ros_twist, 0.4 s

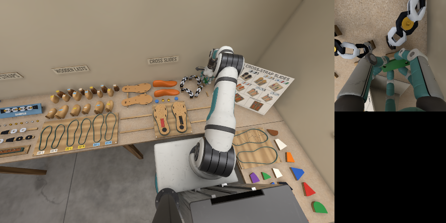R 704 -263 62, 0 0 -100, 35 -94 0, 28, tips 0 -17 146, 28 -10 147, 16 24 146, -11 16 146, -27 -9 146. Base. Camera 10 175 862, 48 -7 -87, -15 -99 0

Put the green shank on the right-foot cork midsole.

twist: {linear: {x: -0.124, y: 0.105, z: 0.136}, angular: {x: 0.00, y: -0.01, z: -0.04}}
gripper: {position: 0.013}
thumb: {thumb_x: 0.000, thumb_y: 0.000, thumb_z: 0.000}
index: {index_x: 0.000, index_y: 0.000, index_z: 0.000}
middle: {middle_x: 0.000, middle_y: 0.000, middle_z: 0.000}
ring: {ring_x: 0.000, ring_y: 0.000, ring_z: 0.000}
little: {little_x: 0.000, little_y: 0.000, little_z: 0.000}
cmd_vel: {linear: {x: 0.000, y: 0.000}, angular: {z: 0.000}}
